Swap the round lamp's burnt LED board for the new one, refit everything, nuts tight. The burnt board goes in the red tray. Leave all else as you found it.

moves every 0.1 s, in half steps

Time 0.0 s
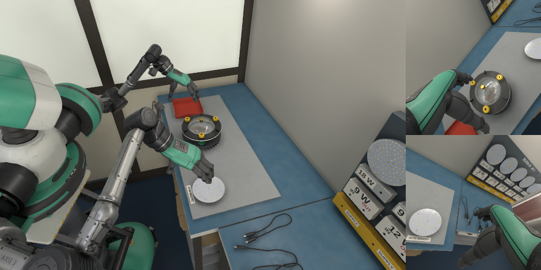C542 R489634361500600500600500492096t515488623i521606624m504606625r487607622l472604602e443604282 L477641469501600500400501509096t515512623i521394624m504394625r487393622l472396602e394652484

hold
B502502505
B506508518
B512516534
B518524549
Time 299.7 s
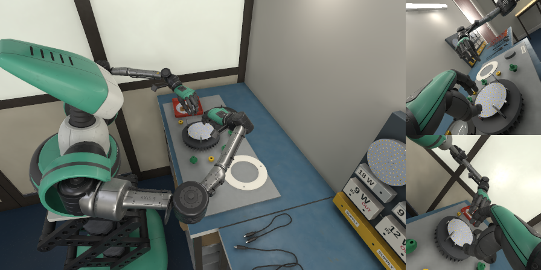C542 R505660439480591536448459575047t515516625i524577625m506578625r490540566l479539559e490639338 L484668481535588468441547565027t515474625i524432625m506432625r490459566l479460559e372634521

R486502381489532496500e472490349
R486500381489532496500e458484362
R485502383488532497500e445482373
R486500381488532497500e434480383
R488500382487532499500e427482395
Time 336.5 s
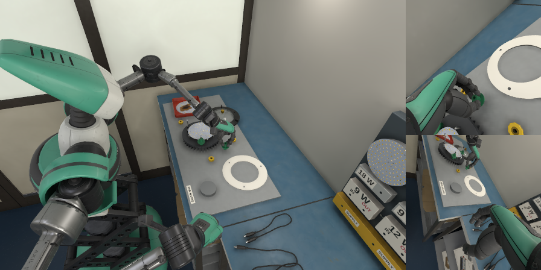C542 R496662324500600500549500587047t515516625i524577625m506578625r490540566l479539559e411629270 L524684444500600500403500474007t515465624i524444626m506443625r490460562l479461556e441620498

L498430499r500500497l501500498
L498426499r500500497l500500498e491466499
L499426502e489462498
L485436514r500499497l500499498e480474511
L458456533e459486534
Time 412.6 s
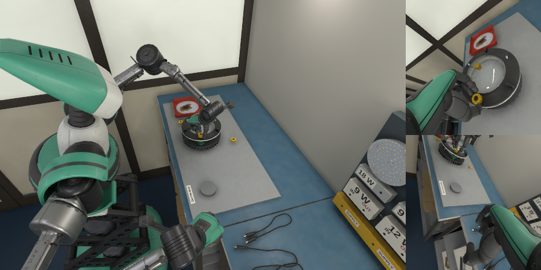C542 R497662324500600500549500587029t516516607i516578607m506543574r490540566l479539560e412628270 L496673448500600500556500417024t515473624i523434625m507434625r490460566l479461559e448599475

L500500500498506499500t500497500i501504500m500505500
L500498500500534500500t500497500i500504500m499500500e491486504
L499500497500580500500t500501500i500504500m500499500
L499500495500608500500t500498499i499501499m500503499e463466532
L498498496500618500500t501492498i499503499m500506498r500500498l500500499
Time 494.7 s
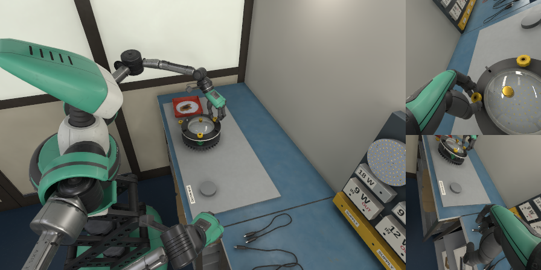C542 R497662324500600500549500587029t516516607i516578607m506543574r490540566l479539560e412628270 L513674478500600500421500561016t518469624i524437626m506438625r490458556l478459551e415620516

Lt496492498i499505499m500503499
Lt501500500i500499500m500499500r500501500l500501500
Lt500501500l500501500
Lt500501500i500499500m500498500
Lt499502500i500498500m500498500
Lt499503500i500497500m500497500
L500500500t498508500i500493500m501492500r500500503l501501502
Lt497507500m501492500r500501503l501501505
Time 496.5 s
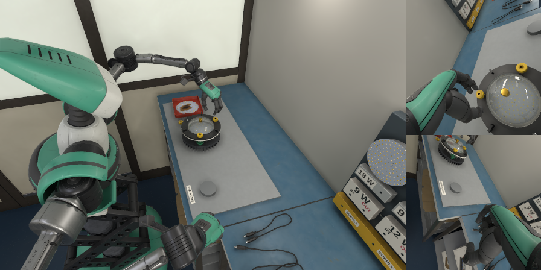C542 R497662324500600500549500587029t516516607i516578607m506543574r490540566l479539560e411628270 L508664480500600500415500552036t516479625i524427626m506428625r490460566l478461559e405617519

L389496547500434500500
L385498546500432500500
L388502546500432500500
L393508544502430501500
L415526534502446501500e424558483
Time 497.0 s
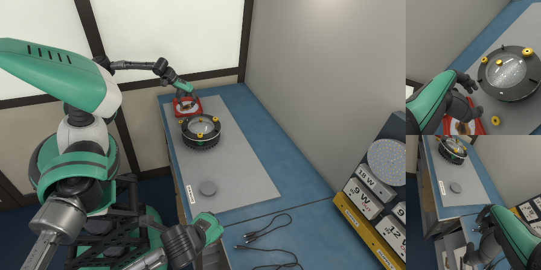C542 R497662324500600500549500587029t516516607i516578607m506543574r490540566l479539560e411628270 L476664494501600500401501487036t516479625i524427626m506428625r490460566l479461560e373630521

L447548523501472503500
L475564511501490503500
L493572505
L497570501
L498562499
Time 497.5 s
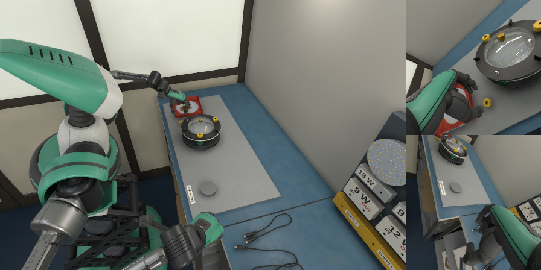C542 R497662324500600500549500587029t516516607i516578607m506543574r490540566l479539560e412628270 L469680497500600500403500474036t516479625i524427626m506428625r490460566l479461560e364637519

L498542499
L500518500
hold
hold
L498516499
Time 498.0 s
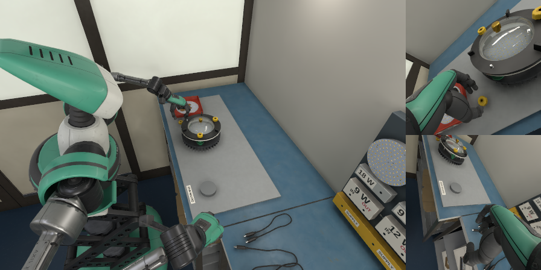C542 R497662324500600500549500587029t516516607i516578607m506543574r490540566l479539560e412628270 L468686497500600500403500474036t516479625i524427626m506428625r490460566l479461560e364637519

L498532499
L498536499
L500530500
L500518500
hold
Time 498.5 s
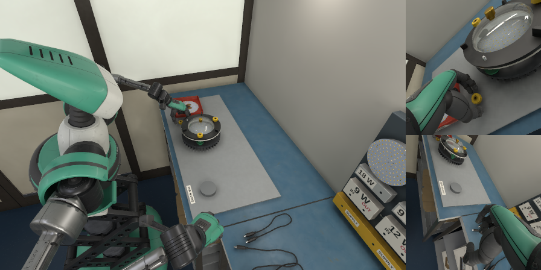C542 R497662324500600500549500587029t516516607i516578607m506543574r490540566l479539560e412628270 L468694496500600500403500474036t516479625i524427626m506428625r490460566l479461560e364637519

hold
hold
Lt499494499i500507499m500505500
hold
Lt500495500i500506500m500505500
Lt500497500i500504500m500505500
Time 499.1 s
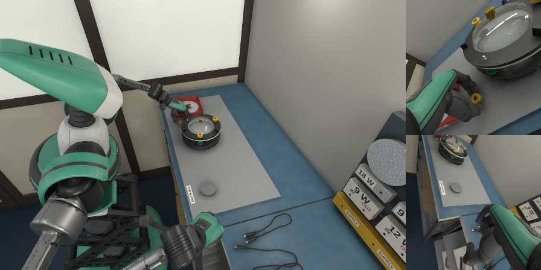C542 R497662324500600500549500587029t516516607i516578607m506543574r490540566l479539560e412628270 L468694496500600500403500474026t515474624i524433625m506432625r490460566l479461560e364637519

Lt500497500i500504500m500505500
Lt500496500i500505500m500505500
Lt500501500i500505500m500505500
Lt500498499i499501499m500501499
Lt501491498i499502499m500502499r500500498l500500498
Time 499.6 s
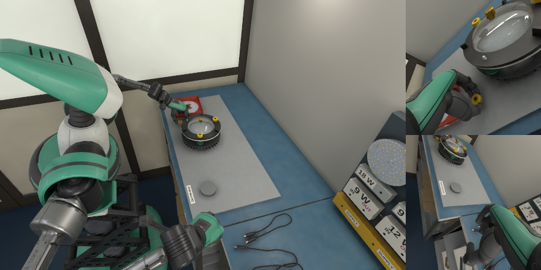C542 R497662324500600500549500587029t516516607i516578607m506543574r490540566l479539560e412628270 L468693496500600500403500474021t515474624i524439625m506438626r490460566l479461560e364637519

Lt502484496i499503499m500504498r500500497
L500486500i499505498l501500497
L500462500t501486497i499508498m500508497r500500497
L501442498r500500497l501500498
L499432497l500500498
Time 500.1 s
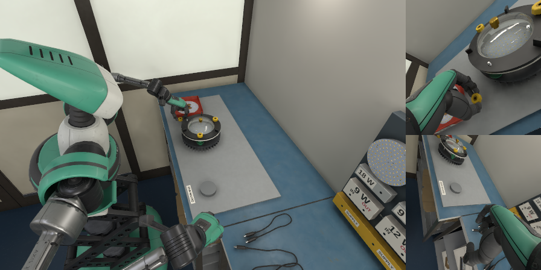C542 R497662324500600500549500587029t516516607i516578607m506543574r490540566l479539560e412628270 L468687496500600500403500474018t515471624i524438625m507437625r491460562l480461556e364637519

L498428499t501486496r500500497l500500498
L500426500
L504430498499496502500m499507497r499500497l500500498
L504438493499490502500
L507454488500470500500
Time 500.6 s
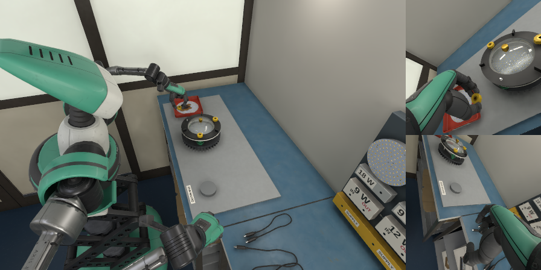C542 R497662324500600500549500587029t516516607i516578607m506543574r490540566l479539560e412628270 L469668496500600500404500471018t515471624i524438625m506437625r490460558l479460553e367634520

L509474480500444500500r500499498l500499498
L512490475500424500500
L516496472503414499500e610436506
L518498469503412499500r500498499l500499499e626430495
L516500468502412501500e629432481
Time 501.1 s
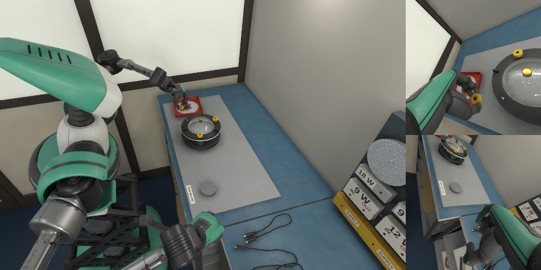C542 R497662324500600500549500587029t516516607i516578607m506543574r490540566l479539560e411628270 L472664489501600500444500417018t515471624i524438625m506437625r490459556l478459551e391620522

L515502467500412500500e624440466
L516498468500412500500e611434453
L515500470502414501500e594422442
L513502473502416501500e579422433
L510508478501430498500e556438440
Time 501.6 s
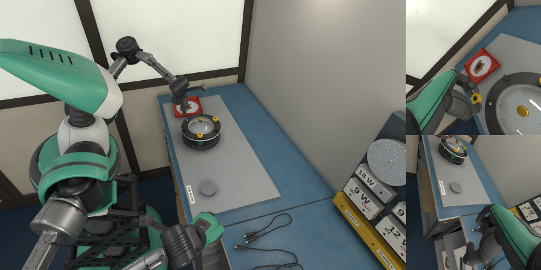C542 R497662324500600500549500587029t516516607i516578607m506543574r490540566l479539560e412628270 L476665480500600500521500402018t515471624i524438625m506437625r490457556l478459551e418602509

L507522483501454498500e537468461
L505522491500478500500e523492481
hold
L500502500
L498500499498500499500
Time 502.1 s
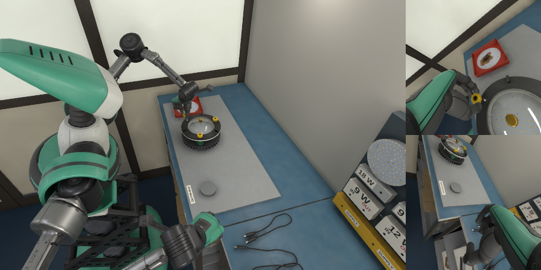C542 R497662324500600500549500587029t516516607i516578607m506543574r490540566l479539560e412628270 L477669478500600501541501409018t515471624i524438625m506437625r490457556l478459551e424598503

hold
hold
L502500501
L503504502
L505506503
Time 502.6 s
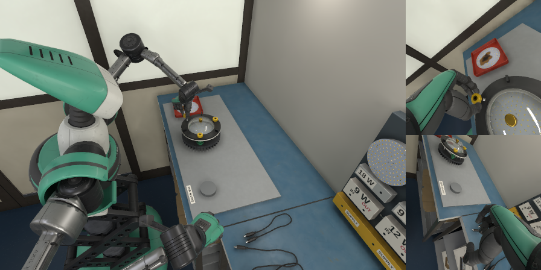C542 R497662324500600500549500587029t516516607i516578607m506543574r490540566l479539560e412628270 L478669478500600500542500409018t515471624i524438625m506437625r490457556l478459551e424598503

L507508504
L505508503
L503508502
L502508501
L502510501
